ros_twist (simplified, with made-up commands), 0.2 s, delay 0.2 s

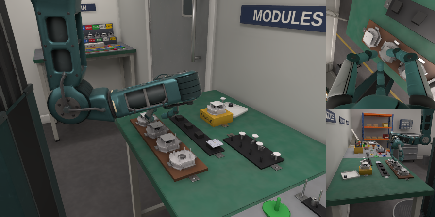R 267 167 88, -15 54 -83, 20 -81 -56, 27, tips 0 -17 152, 21 12 153, -21 12 153. Base. Camera 173 -533 429, 15 90 -42, 98 -17 -2

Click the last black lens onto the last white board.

twist: {linear: {x: 0.000, y: 0.000, z: 0.000}, angular: {x: 0.00, y: 0.00, z: 0.00}}
gripper: {position: 0.022}
thumb: {thumb_x: 0.000, thumb_y: 0.000, thumb_z: 0.000}
index: {index_x: 0.000, index_y: 0.000, index_z: 0.000}
middle: {middle_x: 0.000, middle_y: 0.000, middle_z: 0.000}
cmd_vel: {linear: {x: 0.048, y: 0.000}, angular: {z: 0.00}}
